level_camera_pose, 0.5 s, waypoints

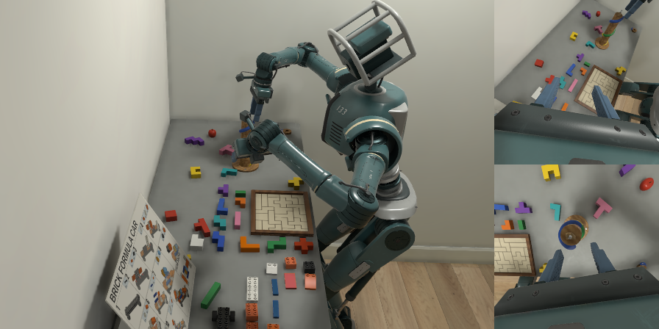R 58 919 1962, -17 98 -3, -21 0 98, 52. L 23 829 1477, -23 71 67, 94 0 33, 62. Base. Camera 1135, 2 50 87, 100 -3 0
R515730740483598497479500598052 L506707619477571567594500533062 B500500500

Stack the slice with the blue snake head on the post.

R525736754488598488428500569052
